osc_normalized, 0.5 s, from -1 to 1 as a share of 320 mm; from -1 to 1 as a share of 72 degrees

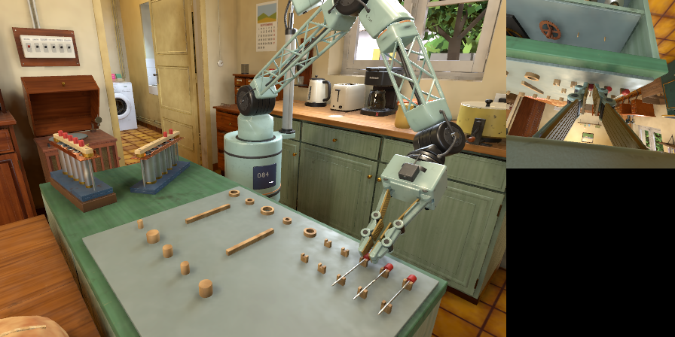R 930 -161 37, 22 -79 -57, 96 27 0, 12. Base. Camera 1318 -637 426, -85 41 -34, 44 90 0

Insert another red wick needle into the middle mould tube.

[-0.081, -0.037, 0.146, 0.025, 0.031, -0.052, 0.92, 0.000, 0.000, 0.000]
